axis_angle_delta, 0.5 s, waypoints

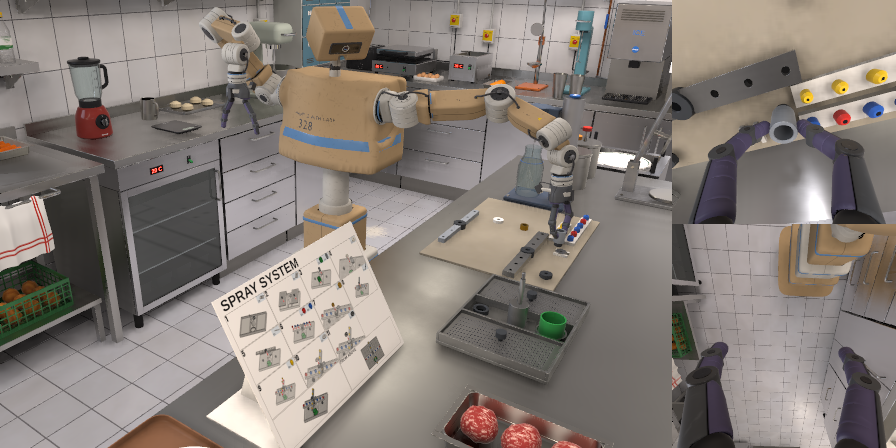R 288 -192 289, 0 0 -100, 0 100 0, 126, tips 0 -74 146, 0 74 147. L -25 805 54, 4 14 -99, -96 26 0, 28, tips 0 22 147, 0 -23 147. Base. Camera 1692 1141 774, -76 -51 -40, -56 83 1

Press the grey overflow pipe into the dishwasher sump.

right position: 0.0 0.0 0.0
left position: 1.2 -0.6 2.5; rotation: -0.04 0.03 -1.00 1.3; gripper: 0.9; thumb: 0.0 -2.8 -1.4; index: 0.0 4.0 -2.2
